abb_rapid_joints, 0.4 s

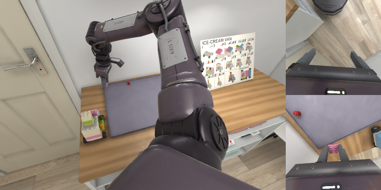R joints -43 128 21 78 -58 32 88, 536 -491 95, 12 4 -99, -37 93 0, 31. L joints 121 21 -115 93 -76 28 159, 504 90 140, 0 0 -100, 0 100 0, 110. Torso joints 629. Base. Head -63 43. Camera 94 -76 545, 33 -65 -69, -89 -45 0
T_ROB_R: MoveAbsJ [-43.3,127.5,20.6,77.7,-58.2,32.0,87.9], vmax, fine, tool0;
T_ROB_R: g_MoveTo 30.6;
T_ROB_L: MoveAbsJ [120.9,21.5,-114.8,93.1,-75.9,27.7,158.8], vmax, fine, tool0;
T_ROB_L: g_MoveTo 110.0;
Set_torso [628.6];
Set_base [0.0,0.0,0.0];
Set_head [-62.9,43.1];

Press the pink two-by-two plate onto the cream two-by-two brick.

T_ROB_R: MoveAbsJ [-30.2,126.9,21.7,92.7,-66.1,30.7,89.3], vmax, fine, tool0;
T_ROB_R: g_MoveTo 0.2;
T_ROB_L: MoveAbsJ [120.9,21.4,-114.9,92.9,-75.9,27.8,158.7], vmax, fine, tool0;
Set_base [-0.1,0.0,0.0];
